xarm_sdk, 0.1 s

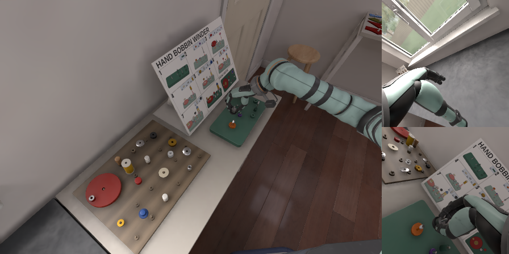R 189 -601 98, 1 1 -100, 89 -46 0, 11, tips 13 27 104, 20 52 105, 5 50 104. L 537 159 318, 0 0 -100, -100 0 0, 81, tips 13 10 103, 18 -89 104, 3 -90 105. Base. Camera 402 -136 612, -7 -60 -79, -100 8 3
right.set_servo_cartesian([189.5, -601.2, 98.3, 179.8, -0.4, 62.6])
right.set_gripper_position(114)
right.move_thumb(12.7, 27.5, 103.8)
right.move_index(19.7, 51.8, 104.9)
right.move_middle(4.9, 50.0, 104.5)
left.set_servo_cartesian([537.0, 158.7, 318.4, 179.8, 0.1, -90.0])
left.set_gripper_position(850)
left.move_thumb(12.8, 10.3, 103.3)
left.move_index(17.8, -89.0, 104.3)
left.move_middle(3.4, -89.5, 105.3)
base.move(0.0, 0.0, 0.0)

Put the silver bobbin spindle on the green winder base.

right.set_servo_cartesian([155.9, -621.4, 85.6, 179.9, -0.2, 67.1])
right.set_gripper_position(0)
right.move_thumb(13.7, 36.4, 101.0)
right.move_index(18.9, 47.1, 103.6)
right.move_middle(4.6, 46.1, 102.9)
left.set_servo_cartesian([537.2, 158.6, 318.6, 179.8, 0.1, -90.0])
base.move(-0.1, 0.0, 0.0)
